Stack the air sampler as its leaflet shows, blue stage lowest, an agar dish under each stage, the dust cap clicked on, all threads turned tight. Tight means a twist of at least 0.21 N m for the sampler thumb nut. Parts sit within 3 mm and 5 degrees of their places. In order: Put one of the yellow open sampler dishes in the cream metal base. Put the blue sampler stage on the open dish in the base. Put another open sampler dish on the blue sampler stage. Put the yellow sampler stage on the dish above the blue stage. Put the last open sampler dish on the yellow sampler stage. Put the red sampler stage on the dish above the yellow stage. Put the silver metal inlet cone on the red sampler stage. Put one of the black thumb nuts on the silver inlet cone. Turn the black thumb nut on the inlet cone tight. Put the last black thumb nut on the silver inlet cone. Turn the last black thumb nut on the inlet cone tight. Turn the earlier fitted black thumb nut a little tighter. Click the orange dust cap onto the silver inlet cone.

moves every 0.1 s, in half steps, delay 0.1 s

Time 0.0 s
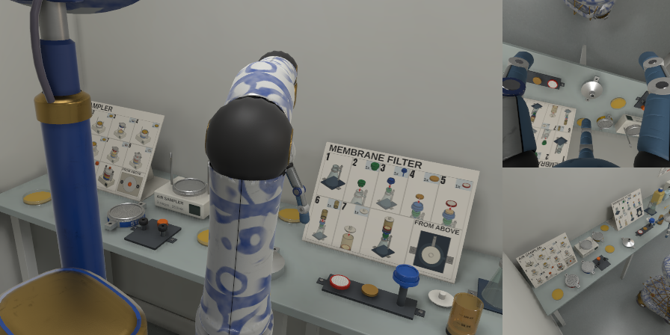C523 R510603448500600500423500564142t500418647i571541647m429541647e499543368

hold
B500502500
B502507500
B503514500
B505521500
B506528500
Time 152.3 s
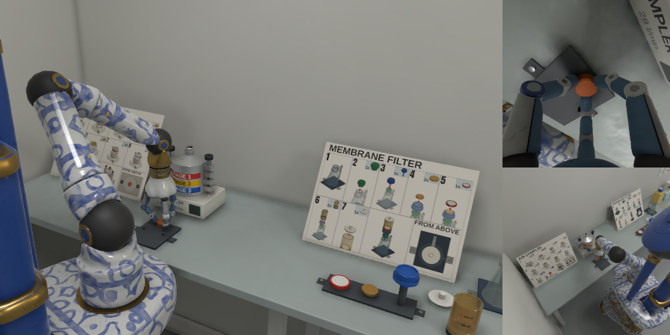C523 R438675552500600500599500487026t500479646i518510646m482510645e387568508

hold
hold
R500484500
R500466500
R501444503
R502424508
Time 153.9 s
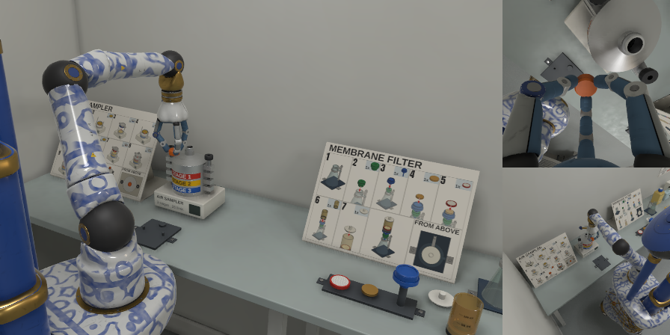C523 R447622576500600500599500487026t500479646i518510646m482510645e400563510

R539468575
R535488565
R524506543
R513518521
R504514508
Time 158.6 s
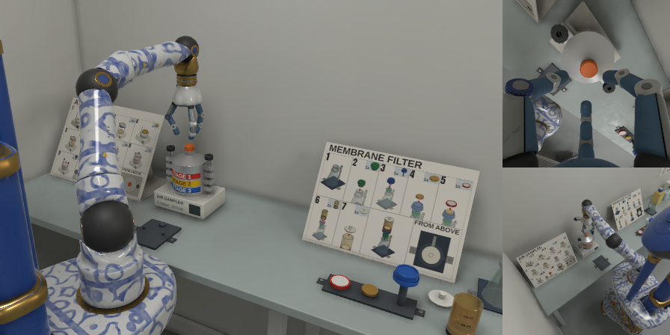C523 R453614584500600501599500486062t500460646i534519647m466519646e407565515

R481478424t500498500
R488488443
R492492463
R497498483
hold
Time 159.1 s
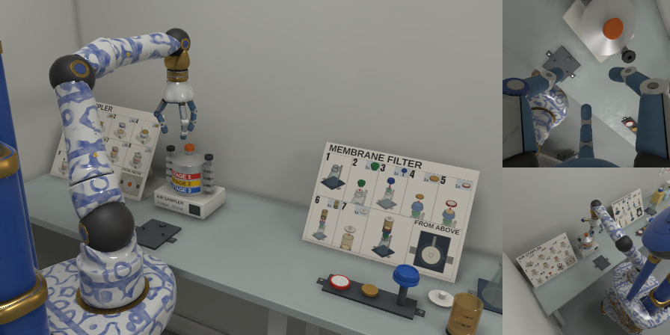C523 R450609569500600501599500486069t500457646i537521647m463521646e402558503

R501500498
R500500500499500502500
hold
R500500500
hold
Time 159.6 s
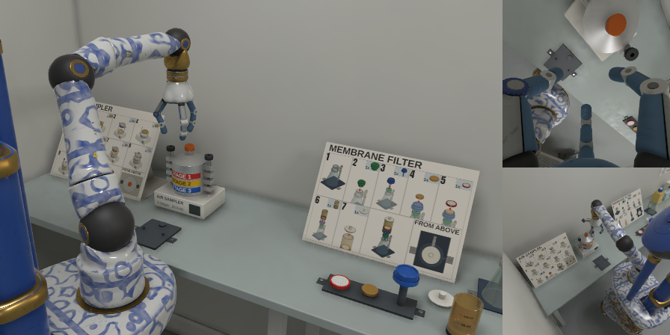C523 R450610568499600501599501486069t500457646i537522647m463521646e402558504

hold
hold
hold
hold
hold
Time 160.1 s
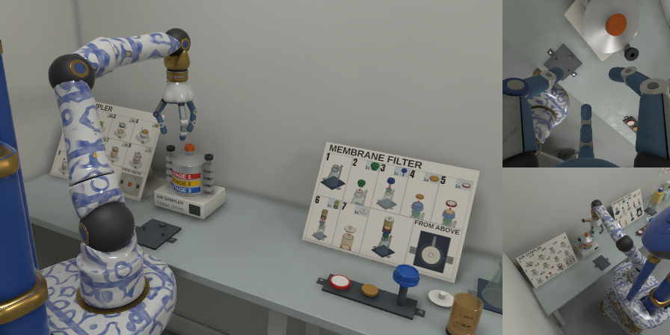C523 R450610568499600501599501486069t500457646i537522647m463521646e402558503

hold
hold
hold
hold
hold
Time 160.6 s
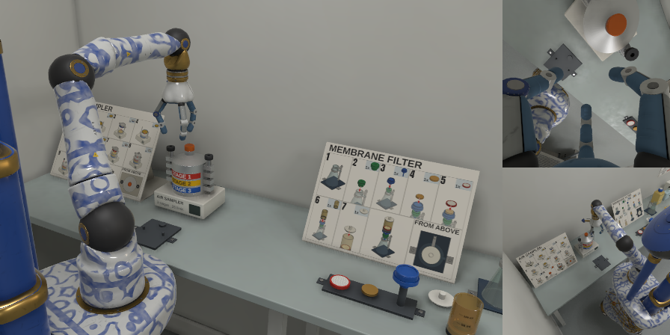C523 R450610568499600501599501486069t500457646i537522647m463521646e402558503

done
